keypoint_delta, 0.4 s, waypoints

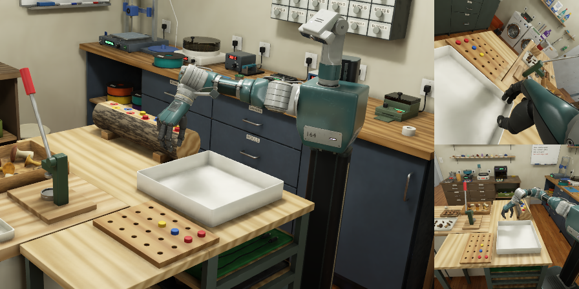R -97 650 1755, 1 100 2, -62 2 -78, 34, tips 15 23 124, 24 71 126, 6 72 125, -10 41 66, -22 39 60. Base. Camera 800, 2 34 94, 100 -6 0

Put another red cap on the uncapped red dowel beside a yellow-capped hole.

R546521358500500503496499494t500500500i500500500m500501501r500500500l500500500 B500500500
